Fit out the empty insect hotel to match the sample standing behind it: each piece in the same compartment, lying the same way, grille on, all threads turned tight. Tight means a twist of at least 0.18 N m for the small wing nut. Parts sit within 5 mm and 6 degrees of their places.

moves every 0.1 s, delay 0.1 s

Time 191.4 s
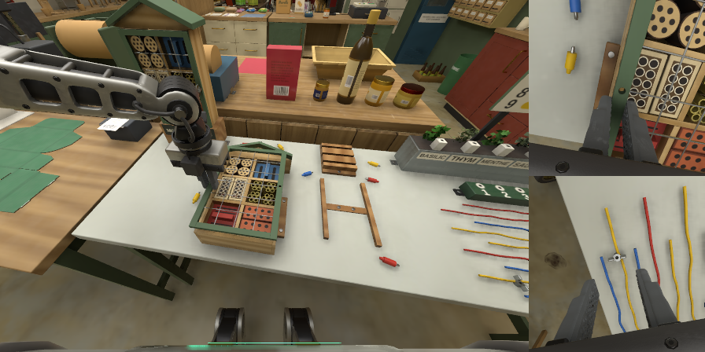C548 R636586269500600500518500598040e620538199 L465588319500600500599500484013e401512292 E500549

hold
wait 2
L500500500
L500501500
L500503501
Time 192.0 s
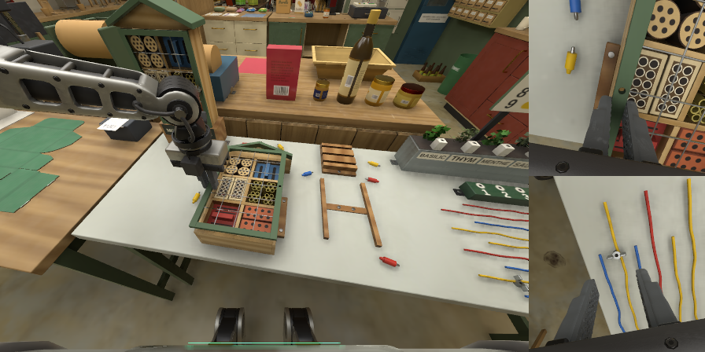C548 R637587269500600500518500598040e620538199 L465588319500600500599500484013e401512292 E500549

L500505501
L500505500
L500505500500500500500
L500506500
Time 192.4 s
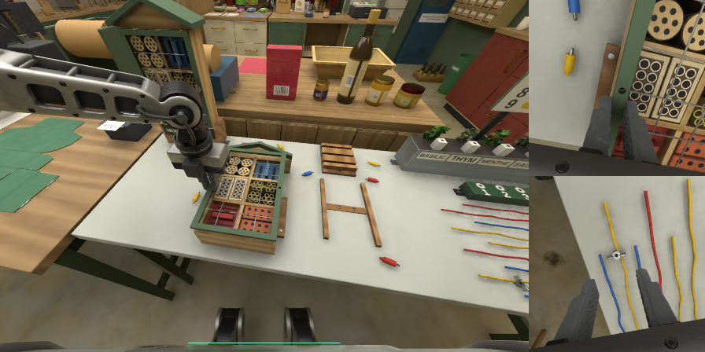C548 R637587269500600500518500598040e620538199 L465590319500600500599500484013e402512292 E500549

L500505500
L500503500
L500501500500500500500
hold
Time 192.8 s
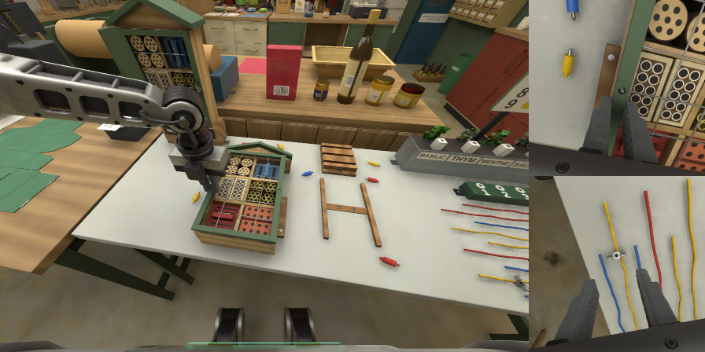C548 R637587269500600500518500598040e620538199 L465592319500600500599500484013e402513293 E500549

hold
R500507500 L500503500
R500516500 L500507500
R501527499e500503501
R501535500e500504501
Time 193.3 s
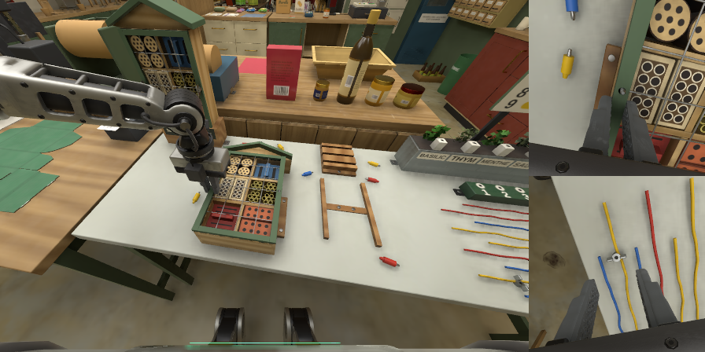C548 R637591269500600500518500598040e620537199 L465593319500600500599500484013e402514293 E500549

R500537500e501503503
R500534500e502501505
R500525499e501501502
R500515500e501500502
